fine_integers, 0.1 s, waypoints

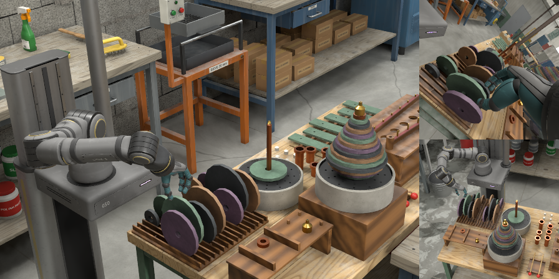R 459 -16 196, -1 2 -100, -5 100 2, 30, tips 13 18 104, 18 61 105, 3 61 105. Base. Camera 1501 -949 1089, -62 63 -47, 73 68 -4
45903,-1555,19649,842,-31314,-307,3050,1275,1766,10411,1771,6063,10535,331,6089,10530,0,0,0

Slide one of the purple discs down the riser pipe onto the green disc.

46667,-3306,17990,919,-31325,-154,3062,1278,1734,10459,1768,6137,10542,345,6167,10530,51,-74,2
